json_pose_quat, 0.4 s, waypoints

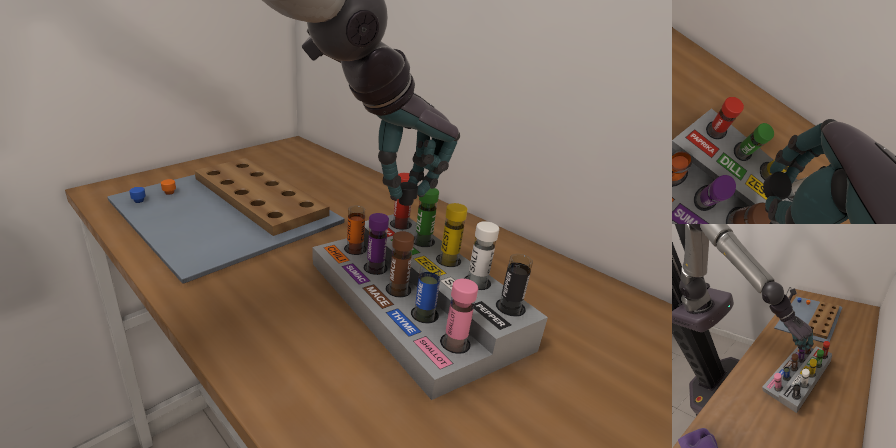R 624 -60 178, 0 0 -100, 99 -10 0, 19, tips 15 28 124, 24 63 126, 6 63 125, -10 43 56, -22 42 50. Base. Camera 184 -438 435, 57 67 -48, 77 -64 2
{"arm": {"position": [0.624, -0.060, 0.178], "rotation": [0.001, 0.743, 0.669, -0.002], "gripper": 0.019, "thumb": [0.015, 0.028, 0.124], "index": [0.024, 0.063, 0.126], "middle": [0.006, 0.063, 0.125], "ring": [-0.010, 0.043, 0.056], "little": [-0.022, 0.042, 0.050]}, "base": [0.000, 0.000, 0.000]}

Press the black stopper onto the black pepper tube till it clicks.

{"arm": {"position": [0.655, -0.173, 0.185], "rotation": [0.001, 0.743, 0.669, -0.001], "gripper": 0.004, "thumb": [0.018, 0.050, 0.117], "index": [0.021, 0.048, 0.121], "middle": [0.005, 0.054, 0.121]}}
